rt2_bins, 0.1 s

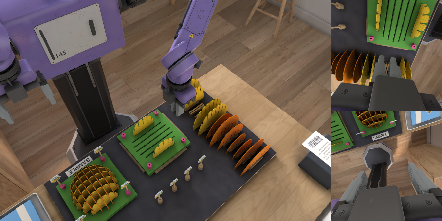R 340 -199 302, 0 0 -100, 0 -100 0, 94. L 462 161 147, 1 0 -100, -99 -10 -1, 13. Base. Camera 849 -136 847, -47 31 -82, 56 83 -1

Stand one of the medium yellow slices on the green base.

0 128 128 128 128 128 128 0 115 140 129 128 128 128 221 128 128 128
